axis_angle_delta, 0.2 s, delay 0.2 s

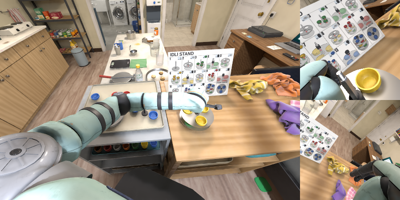R 393 -368 529, 0 0 -100, 100 0 0, 81, tips 13 -10 103, 18 89 104, 3 89 105. L 519 -68 107, 7 -33 -94, -98 -22 0, 10, tips 13 -23 105, 13 -53 105, 6 -38 53. Base. Head 22 45. Camera 100 28 577, 61 26 -74, 37 -93 -2

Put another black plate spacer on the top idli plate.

right position: 0.0 0.0 0.0
left position: 0.1 0.0 0.0; rotation: -0.70 -0.69 0.19 0.1; gripper: 1.5; thumb: 0.0 0.5 0.0; index: 0.0 -0.3 0.0; middle: 0.0 0.0 0.1
base: 0.0 0.0 0.0
